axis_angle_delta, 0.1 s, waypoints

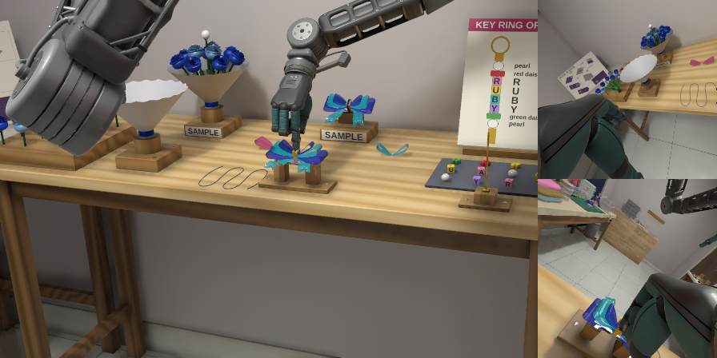R 357 -195 889, -4 12 -99, -33 94 12, 0, tips 21 44 80, 17 48 125, 6 44 75, -10 40 67. L 440 159 1065, 0 0 -100, -91 42 0, 96, tips 15 12 123, 21 -106 124, 4 -106 125, -13 -107 122. Base. Camera -611 885 1348, 65 -67 -34, -73 -68 -6

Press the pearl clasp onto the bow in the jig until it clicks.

right position: 0.0 -0.2 -0.8; rotation: -0.90 -0.42 -0.07 0.3; thumb: 0.1 0.1 0.0; index: 0.0 0.0 0.0; middle: 0.0 0.0 0.0; ring: 0.0 0.0 0.1
left position: 0.0 -0.1 0.0; rotation: -0.30 0.66 -0.69 0.2; thumb: 0.0 0.0 0.0
base: 0.0 0.0 0.0
